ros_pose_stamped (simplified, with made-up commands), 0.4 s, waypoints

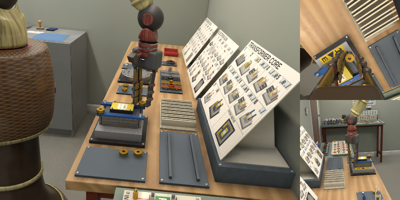R 466 -342 102, -1 0 -100, 58 -81 -1, 32. Base. Camera 113 -1156 498, 39 83 -41, 92 -39 9
pose: {position: {x: 0.4665, y: -0.3422, z: 0.1017}, orientation: {x: -0.952, y: -0.305, z: 0.004, w: 0.003}}
gripper: {position: 0.0324}
base: {forward: 0.0000, left: 0.0000, turn_left: 0.000}

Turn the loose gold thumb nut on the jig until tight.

pose: {position: {x: 0.4666, y: -0.3416, z: 0.1017}, orientation: {x: -0.953, y: -0.304, z: 0.004, w: 0.003}}
gripper: {position: 0.0154}
base: {forward: 0.0001, left: 0.0001, turn_left: 0.000}
